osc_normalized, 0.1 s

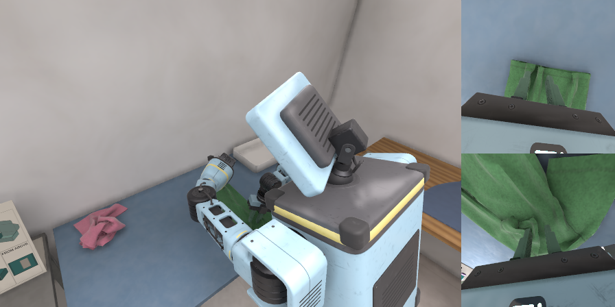R 376 -25 45, 5 29 -95, -50 -82 -28, 26. L 649 24 78, 41 12 -90, -14 -97 -19, 31. Base. Camera -112 508 911, 64 -51 -57, -61 -79 2

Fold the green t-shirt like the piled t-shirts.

[-0.005, -0.032, 0.055, -0.014, 0.020, -0.004, 0.45, 0.002, -0.034, 0.001, -0.020, 0.005, 0.000, 0.44, 0.000, 0.000, 0.000]
